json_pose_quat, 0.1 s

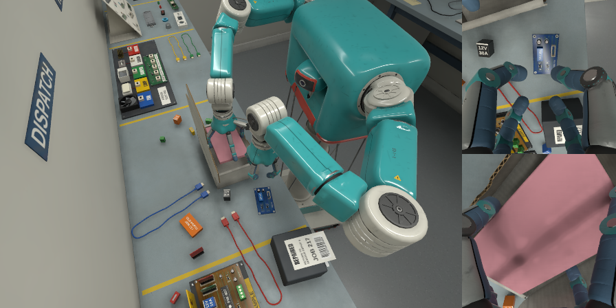R 424 100 108, 0 0 -100, 99 17 0, 100, tips 0 -57 123, 91 0 113, 0 56 123, -93 0 111. L 347 274 161, 0 2 -100, -77 -64 -1, 38, tips 0 26 123, 26 0 123, 0 -26 123, -26 0 123. Base. Camera 475 633 761, -7 -58 -81, -98 19 -5
{"right": {"position": [0.424, 0.100, 0.108], "rotation": [0.001, -0.645, -0.764, 0.000], "gripper": 0.100, "thumb": [0.000, -0.057, 0.123], "index": [0.091, 0.000, 0.113], "middle": [0.000, 0.056, 0.123], "ring": [-0.093, 0.000, 0.111]}, "left": {"position": [0.347, 0.274, 0.161], "rotation": [0.008, -0.904, 0.427, 0.001], "gripper": 0.038, "thumb": [0.000, 0.026, 0.123], "index": [0.026, 0.000, 0.123], "middle": [0.000, -0.026, 0.123], "ring": [-0.026, 0.000, 0.123]}, "base": [0.000, 0.000, 0.000]}

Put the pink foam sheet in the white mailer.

{"right": {"position": [0.426, 0.100, 0.103], "rotation": [0.001, -0.645, -0.764, -0.002], "gripper": 0.097, "thumb": [0.000, -0.056, 0.123], "index": [0.094, 0.000, 0.110], "middle": [0.000, 0.055, 0.123], "ring": [-0.095, 0.000, 0.110]}, "left": {"position": [0.349, 0.273, 0.161], "rotation": [0.007, -0.904, 0.427, 0.002], "gripper": 0.039, "index": [0.026, 0.000, 0.124], "middle": [0.000, -0.026, 0.124], "ring": [-0.025, 0.000, 0.124]}}
